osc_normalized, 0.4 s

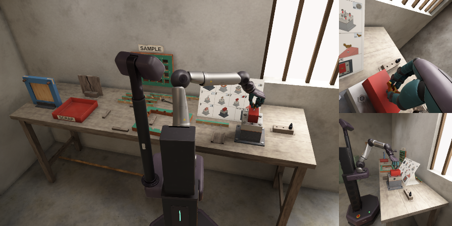R 428 -403 223, 0 0 -100, 34 -94 0, 10, tips 15 32 124, 24 57 125, 7 58 125, -10 42 58, -21 41 52. Base. Camera -867 -96 1055, 81 13 -57, 12 -99 -5

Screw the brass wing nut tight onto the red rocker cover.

[0.000, 0.011, -0.049, 0.000, 0.000, 0.000, 1.00, 0.000, 0.000, 0.000, 0.000, 0.000, 0.000, 0.000, 0.000, 0.000, 0.000, 0.000, 0.000, 0.000, 0.000, 0.000, 0.000, 0.000, 0.000]
